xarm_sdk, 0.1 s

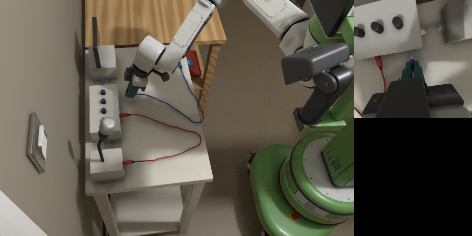R 832 -197 49, 32 2 -95, 6 -100 0, 10. Base. Camera 792 548 1024, -10 -54 -84, -99 8 7
arm.set_servo_cartesian([832.2, -197.4, 49.4, 180.0, -18.8, 3.7])
arm.set_gripper_position(94)
base.move(0.0, 0.0, 0.0)

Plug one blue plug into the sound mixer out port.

arm.set_servo_cartesian([835.9, -197.8, 50.0, 180.0, -18.8, 3.6])
arm.set_gripper_position(3)
base.move(0.2, 0.0, 0.0)
